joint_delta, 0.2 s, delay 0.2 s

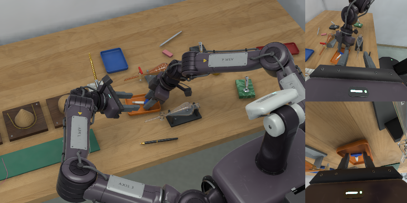R joints 104 12 -125 68 -30 19 -74, 669 25 21, 30 44 -85, -82 57 0, 43. L joints 113 52 -121 85 -22 58 64, 577 135 172, -1 -87 -50, -100 4 -6, 46. Torso joints 599. Camera -436 628 1467, 57 -32 -75, -49 -87 0

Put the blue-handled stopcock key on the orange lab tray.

R533518509527481510505499 L500501500501500499500500
